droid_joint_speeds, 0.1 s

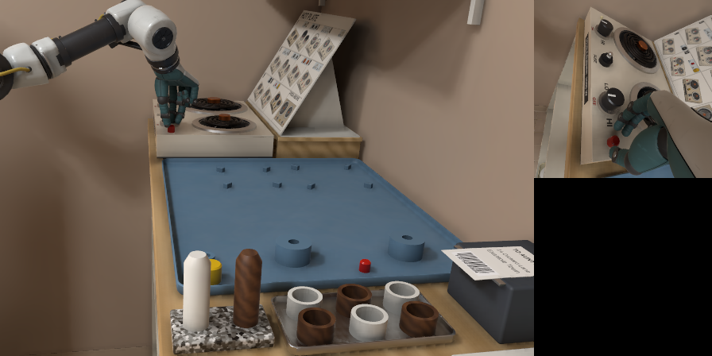R joints 42 -5 73 18 -84 -34, 625 -121 92, 0 1 -100, 77 63 1, 21, tips 15 29 125, 24 65 125, 7 64 126, -10 41 61, -22 40 56. Torso joints 423. Base. Camera 136 -1229 369, 53 78 -32, 84 -54 6

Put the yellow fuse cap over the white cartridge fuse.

[-0.07, 0.15, 0.42, 0.01, -0.25, 0.28, 0.55, 0.000, -0.050, 0.002, 0.000, 0.054, 0.000, 0.000, 0.053, 0.000, 0.000, 0.000, 0.000, -0.003, -0.007, 0.014, 0.000, 0.000, 0.000, 0.00]
